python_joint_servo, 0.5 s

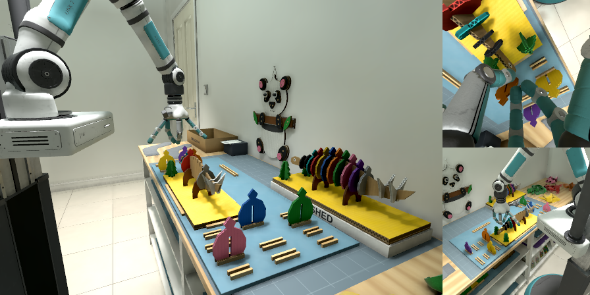R joints -46 22 121 0 37 -61, 373 321 179, 0 0 -100, -28 96 0, 13, tips 0 -15 146, 112 -37 130, 9 12 146, -9 12 147, -111 -36 131. Torso joints 750. Base. Camera 435 -670 371, 12 97 -22, 99 -13 -1
arm.servo_j([-0.795, 0.386, 2.105, 0.002, 0.645, -1.065])
arm.gripper.move(0.013)
arm.move_thumb(0.000, -0.015, 0.146)
arm.move_index(0.112, -0.037, 0.130)
arm.move_middle(0.009, 0.012, 0.146)
arm.move_ring(-0.009, 0.012, 0.147)
arm.move_little(-0.111, -0.036, 0.131)
torso.move(0.750)
base.move(0.000, 0.000, 0.000)

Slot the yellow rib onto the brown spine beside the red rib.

arm.servo_j([-1.006, 0.535, 1.950, 0.002, 0.658, -0.861])
arm.gripper.move(0.014)
arm.move_thumb(0.000, -0.014, 0.146)
arm.move_index(0.112, -0.037, 0.129)
arm.move_ring(-0.009, 0.012, 0.146)
arm.move_little(-0.114, -0.037, 0.128)
